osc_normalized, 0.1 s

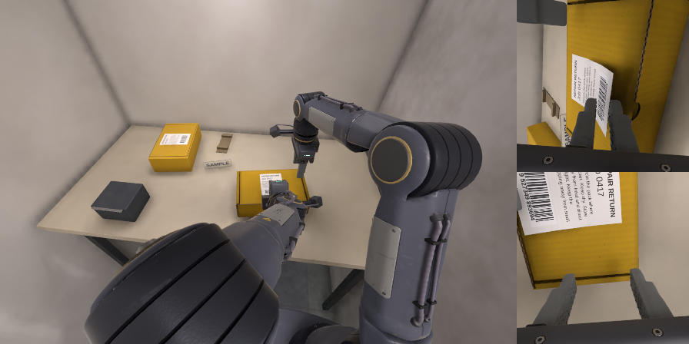R 550 -134 133, 2 0 -100, 100 5 2, 56. L 459 -52 107, 77 4 -64, -64 -3 -77, 13. Base. Head 0 46. Camera 53 -2 629, 69 0 -72, 0 -100 0

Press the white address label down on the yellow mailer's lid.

[-0.025, 0.129, -0.041, 0.002, 0.000, 0.007, -0.02, -0.044, 0.051, 0.035, 0.000, 0.000, 0.000, 0.76, 0.000, 0.000, 0.000, 0.000, 0.000]
